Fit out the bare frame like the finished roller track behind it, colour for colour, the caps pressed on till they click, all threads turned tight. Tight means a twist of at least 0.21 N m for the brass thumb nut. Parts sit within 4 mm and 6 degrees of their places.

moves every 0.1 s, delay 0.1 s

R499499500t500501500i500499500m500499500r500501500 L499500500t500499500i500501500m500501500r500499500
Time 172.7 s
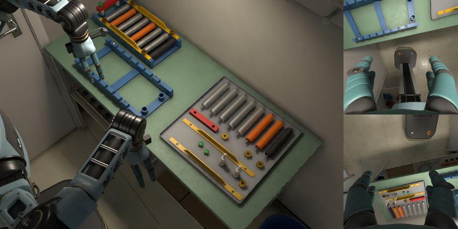C558 R476741360500600500447500585112t519434631i519566631m481566631r481434631e440678293 L431731446500600500553500415112t519566631i519434631m481434631r481566631e364689482

Rt500512500i500488500m500488500r500512500 Lt500488500i500512500m500512500r500488500
hold
Rt500511500i500489500m500489500r500511500 Lt500489500i500511500m500511500r500489500
Rt500511499i500490499m500490499r500510499 L498499500t500489500i500511500m500511500r500489500
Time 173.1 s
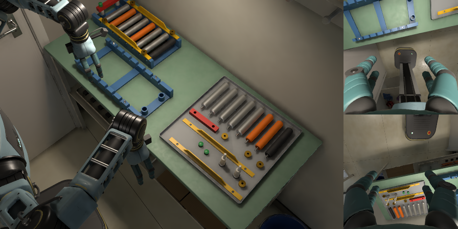C558 R476741360500600500447500585094t519445631i519556632m481556632r481444632e440678293 L431731446500600500553500415095t519555631i519444631m481444631r481556631e364689482

Rt500511500i500490500m500490500r500510500 Lt500489500i500511500m500511500r500489500
Rt500511500i500489500m500489500r500511500 Lt500489500i500511500m500511500r500489500
Rt500512500i500489500m500489500r500511500 Lt500489500i500511500m500511500r500489500
R498500500t500512500i500489500m500489500r500511500 Lt500489500i500511500m500511500r500489500
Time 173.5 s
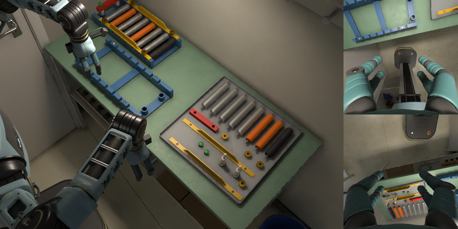C558 R476741360500600500447500585070t519458631i519544631m481544631r481456631e440678293 L430731446500600500553500415070t519542631i519456631m481456631r481544631e364689482

Rt500512500i500489500m500489500r500511500 Lt500489500i500511500m500511500r500489500
Rt500511500i500488500m500488500r500512500 Lt500488500i500511500m500511500r500489500
Rt500505500i500488500m500488500r500512500 Lt500495500i500512500m500512500r500488500
Rt500505500i500495500m500495500r500505500 Lt500494500i500505500m500505500r500495500
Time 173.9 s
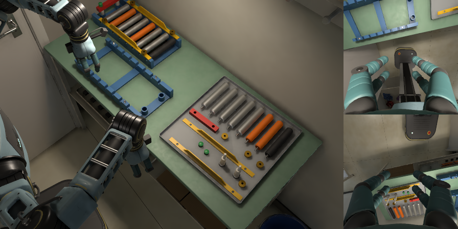C558 R476741360500600500447500585043t519472631i519531632m481531632r481469632e440678293 L430731446500600500553500415044t519528632i519468632m481468632r481532632e364689482

Rt500502499i500498499m500498499r500502499 Li500505499m500505499r500494499
Rt500512496i500484495m500484495r500516495 Lt500487496i500516495m500516495r500484495
Rt500502499i500496499m500496499r500504499 Lt500497499i500504499m500504499r500496499
Rt500510498i500484496m500484496r500516496 Lt500502500i500499500m500499500r500501500
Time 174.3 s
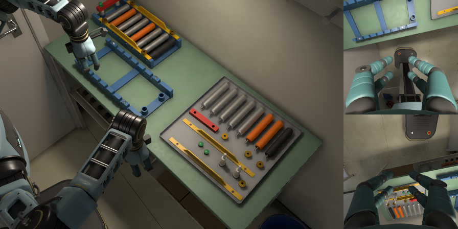C558 R476741360500600500447500585025t519480629i519521630m481521630r481479630e440678293 L430731446500600500553500415024t519520630i519480630m481480630r481520630e364689482

Rt500495502i500505502m500505502r500495502 Lr500506502
hold
hold
hold
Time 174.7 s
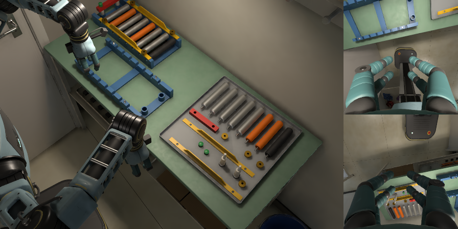C558 R476741360500600500447500585028t519477631i519522631m481522631r481478631e440678293 L430731446500600500553500415032t519524631i519476630m481476630r481524631e364689482

hold
hold
R498499500 L498500500
R497498500 L497499500
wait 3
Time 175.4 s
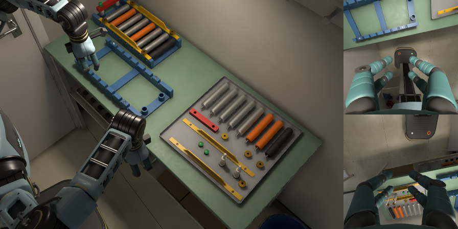C558 R476741360500600500447500585032t519476631i519524631m481524631r481476631e440678293 L430731446500600500553500415032t519524631i519476630m481476630r481524631e364689482

hold
L499500500
R499499500502501500500
R499499501505502501500e497501496
R498497502510503503500e495502492
R498496504515505504500e492503488
R499493507520506505500e489505484
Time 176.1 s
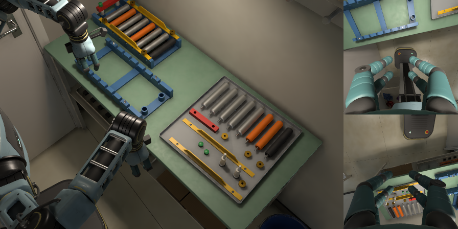C558 R476740361499600504448496585032t519476631i519524631m481524631r481476631e439678292 L430731446500600500553500415032t519524631i519476630m481476630r481524631e364689482

R501490510525508506500e488508481
R504485512530510506500e486511478
R508479514536513506500e484515474
R513472515541515506500e483519472
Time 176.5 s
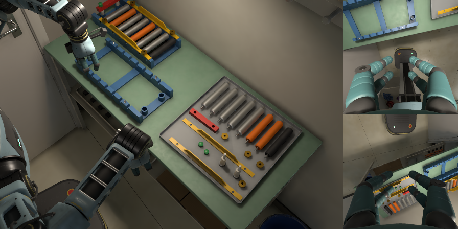C558 R476738364494595529456471585032t519476631i519524631m481524631r481476631e435680286 L430731446500600500553500415032t519524631i519476630m481476630r481524631e364689482

R519465515545518505500e484524472
R526459513548521505500e485529472
R534454509551524505500e487534473
R542451502552528506500e490539475
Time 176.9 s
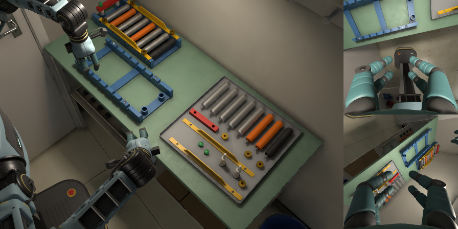C558 R482727370497571570474431568032t519476631i519524631m481524631r481476631e429687276 L430731446500600500553500415032t519524631i519476630m481476630r481524631e364689482

R550453494552531508500e493542478
R556461486550534511500e498545482
R561474481546536516500e504545488
R563491480540537521500e510547493
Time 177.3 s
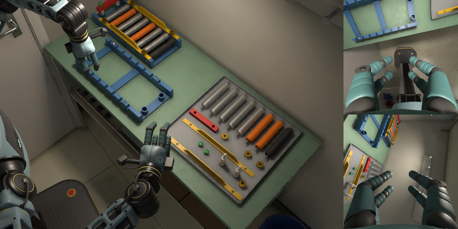C558 R497711370521523595497403524032t519476631i519524631m481524631r481476631e426700269 L430731446500600500553500415032t519524631i519476630m481476630r481524631e364689482

R561511483533536526500
R556531490525533531500
R549548498515531534500
R542559503503528534500e528525515 Le500500500
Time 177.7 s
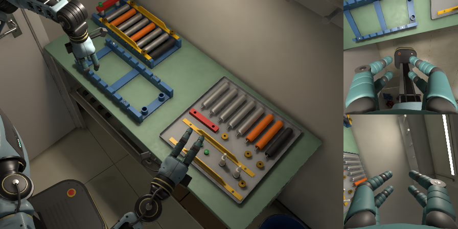C558 R519711364555495584523405480032t519476631i519524631m481524631r481476631e430714268 L430731446500600500553500415032t519524631i519476630m481476630r481524631e364689482

R536565503488525533500e531517519
R530569500470519529500e534509524
R521570497454508525500e536498528 Le501500499
R513567493444496519500e535492531
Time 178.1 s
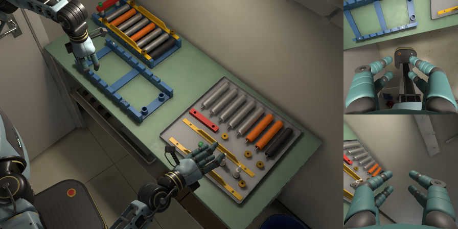C558 R533731363574522564548416474032t519476631i519524631m481524631r481476631e439720273 L430731446500600500553500415032t519524631i519476630m481476630r481524631e364689482

R505559490440484514500e533488532
R500554489442474512500e531486534
R495548490446467512500
R491543492452463512500
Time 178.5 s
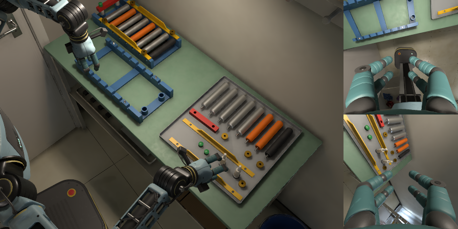C558 R537753360561567542561427530032t519476631i519524631m481524631r481476631e449717282 L430731446500600500553500415032t519524631i519476630m481476630r481524631e364689482

R488538493457460513500
R485534495463460514500
R483528496469460514500
R482523498475462515500
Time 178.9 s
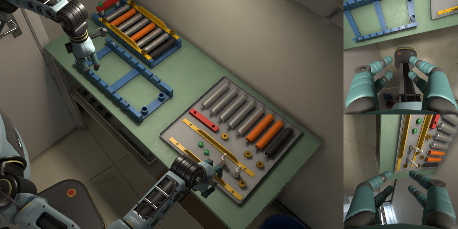C558 R533767357537590522544462581032t519476631i519524631m481524631r481476631e457715293 L430731446500600500553500415032t519524631i519476630m481476630r481524631e364689482

R482518499480464515500
R483514500484467514500
R484510501487471513500
R485507502490475511500
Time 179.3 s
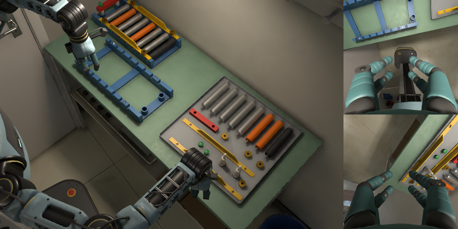C558 R528774356515599508510490599032t519476631i519524631m481524631r481476631e461715301 L430731446500600500553500415032t519524631i519476630m481476630r481524631e364689482

R487505502493480509500
R490503502495485507500
R493502501497490505500
hold
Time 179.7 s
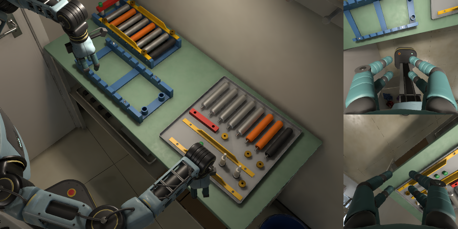C558 R524776357503600501486499599032t519476631i519524631m481524631r481476631e463715306 L430731446500600500553500415032t519524631i519476630m481476630r481524631e364689482

R497500500
hold
hold
R498499500500500500500 B501499501
B504495509
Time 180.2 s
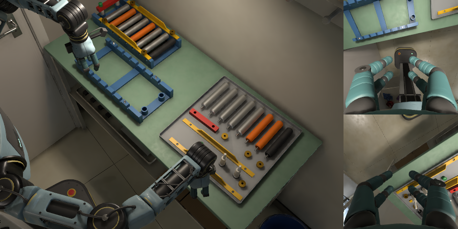C558 R523777357500600500482500598032t519476631i519524631m481524631r481476631e464715307 L430731446500600500553500415032t519524631i519476630m481476630r481524631e364689482

B510487521
B516479535
B523472547
B528467558
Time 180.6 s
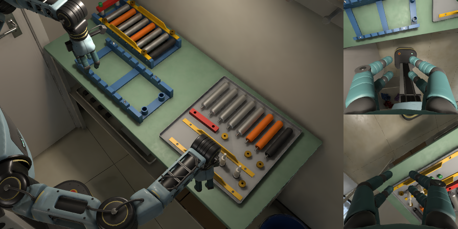C558 R528776364500600500476500597032t519476631i519524631m481524631r481476631e473716312 L430731449500600500558500419032t519524631i519476630m481476630r481524631e363689481

B533462566
R499499500 B536458572
B538456576
B539456578
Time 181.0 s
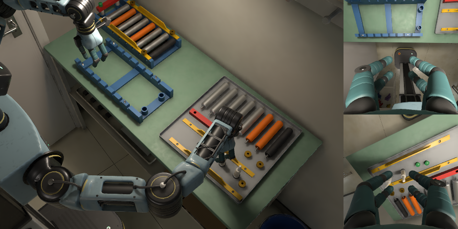C558 R546777392500600500458500591032t519476631i519524631m481524631r481476631e501716330 L435731456500600500572500431032t519524631i519476630m481476630r481524631e362689475

B538457576
B536459572
B532462566
B528467558
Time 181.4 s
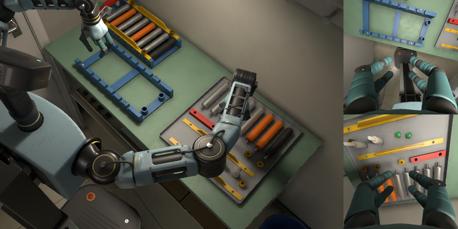C558 R560777428500600500439500579032t519476631i519524631m481524631r481476631e530715358 L438731466500600500586500448032t519524631i519476630m481476630r481524631e361689469

B522473547
B517480535
B510487521
B504495509
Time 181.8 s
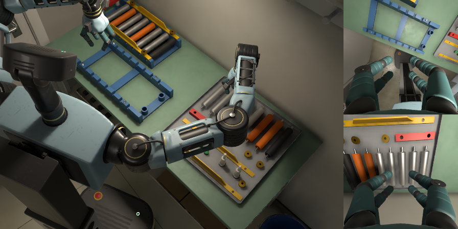C558 R565777453500600500428500570032t519476631i519524631m481524631r481476631e544715379 L437731473500600500592500461032t519524631i519476630m481476630r481524631e361689465

hold
hold
hold
hold
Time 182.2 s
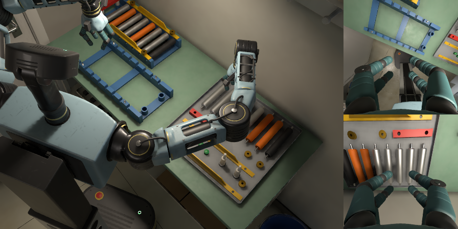C558 R564776456500600500427500569032t519476631i519524631m481524631r481476631e546715381 L436731474500600500593500463032t519524631i519476630m481476630r481524631e361689464

hold
hold
hold
hold
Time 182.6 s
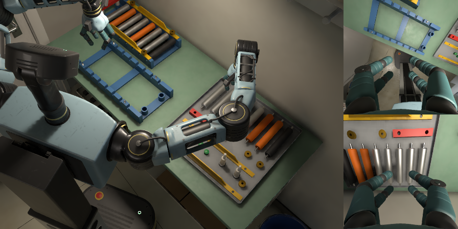C558 R565777456500600500427500569032t519476631i519524631m481524631r481476631e546715381 L437731474500600500593500463032t519524631i519476630m481476630r481524631e362689464

hold
hold
R499500499
R499504499
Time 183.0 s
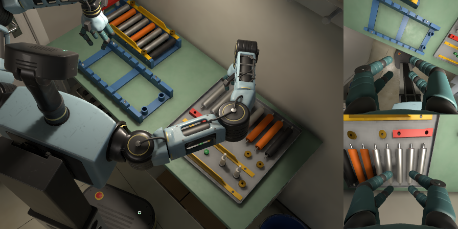C558 R564777456500600500427500569032t519476631i519524631m481524631r481476631e546715381 L437731474500600500593500463032t519524631i519476630m481476630r481524631e362689464

R499510499
R499523498
R499535498
R500544498
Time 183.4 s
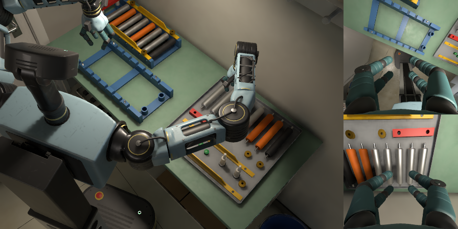C558 R564780456500600500427500569032t519476631i519524631m481524631r481476631e546717381 L437731474500600500593500463032t519524631i519476630m481476630r481524631e362689464

R500548498
R500550498
R500550497
R499546497e495515510
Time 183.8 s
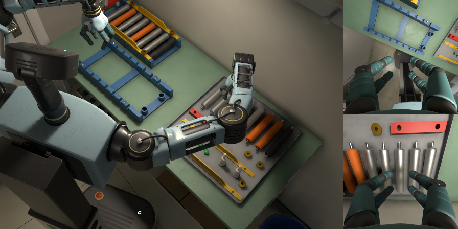C558 R565795456500600500427500569032t519476631i519524631m481524631r481476631e545722383 L437731474500600500593500463032t519524631i519476630m481476630r481524631e362689464

R499540498e495514511
R499532499
R499524499t500505500i500495500m500495500r500505500
R499514499
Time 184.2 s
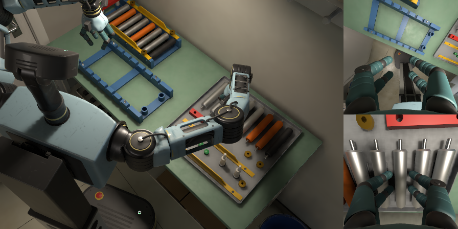C558 R565809455500600500427500569032t519476631i519524631m481524631r481476631e544727386 L437731474500600500593500463032t519524631i519476630m481476630r481524631e362689464

R499507499t500505500i500495500m500495500r500505500
Rt500505498i500491497m500491497r500509497
Rt500516493i500473488m500473488r500526488
R499502499t500526486i500460475m500460475r500539476
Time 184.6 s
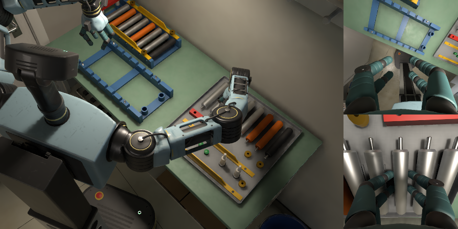C558 R565812455500600500427500569025t519480631i519521631m481521631r481479631e543729387 L437731474500600500593500463032t519524631i519476630m481476630r481524631e362689464

R499501499t500528485i500458472m500458472r500541473
Rt500527486
Rr500540474
R499497499
R499489499
R498476499
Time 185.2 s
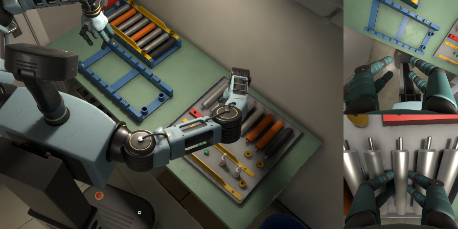C558 R565812455500600500427500569022t519482629i519520630m481520630r481481630e543729387 L437731474500600500593500463032t519524631i519476630m481476630r481524631e362689464

R495458500
R483450501
R464451504
R441463507e503482497
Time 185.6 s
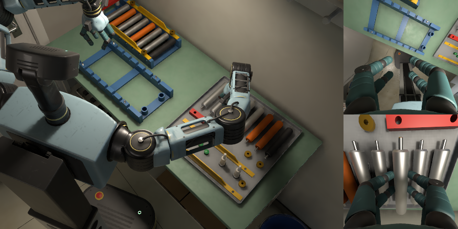C558 R564803455500600500427500569022t519482629i519520630m481520630r481481630e545725384 L437731474500600500593500463032t519524631i519476630m481476630r481524631e362689464

R420478510e498487506
R404489512e494491516
R395496512e490496526
R392498513500501501500e485498535
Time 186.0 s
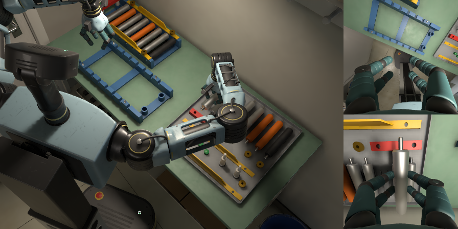C558 R543794458501600500427500569022t519482629i519520630m481520630r481481630e545720384 L437731474500600500593500463032t519524631i519476630m481476630r481524631e362689464

R391499513e479499543
R391499513e473499548
R390499512e465502554
R395501512e460504553
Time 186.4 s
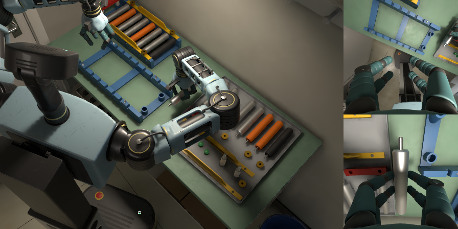C558 R509794463501600500428500570022t519482629i519520630m481520630r481481630e540719395 L437731474500600500593500463032t519524631i519476630m481476630r481524631e362689464

R404504510e457505550
R422508508
R446512505
R468513502500501501500
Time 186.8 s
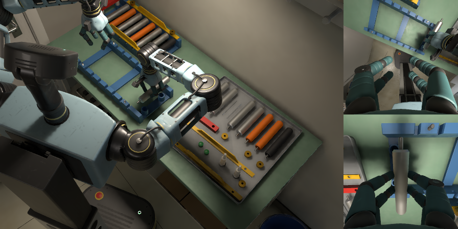C558 R479795466501600500428501569022t519482629i519520630m481520630r481481630e527720411 L437731474500600500593500463032t519524631i519476630m481476630r481524631e362689464

R485512500
R494508499
R498504499
hold
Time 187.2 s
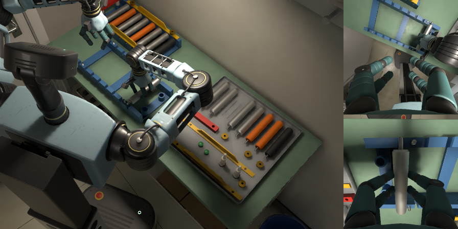C558 R471799467500600499429501570022t519482629i519520630m481520630r481481630e522723415 L437731474500600500593500463032t519524631i519476630m481476630r481524631e362689464

hold
hold
R500499499501500500500
R500500498
R500504498501499499500
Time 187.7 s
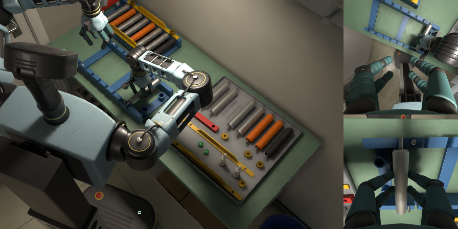C558 R471799467500600500429500570022t519482629i519520630m481520630r481481630e522723415 L437731474500600500593500463032t519524631i519476630m481476630r481524631e362689464

R499508498501499499500t500526487i500458472m500458472
R499512499
R500514499
R500514499
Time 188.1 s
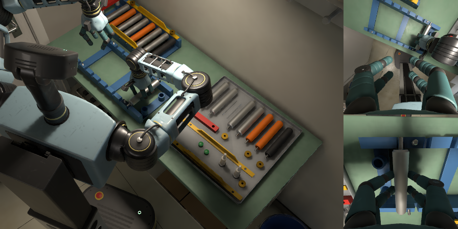C558 R470802467501600501428500570022t519481629i519520630m481520630r481481630e522724415 L437731474500600500593500463032t519524631i519476630m481476630r481524631e362689464

R500512498
R500508499
hold
hold
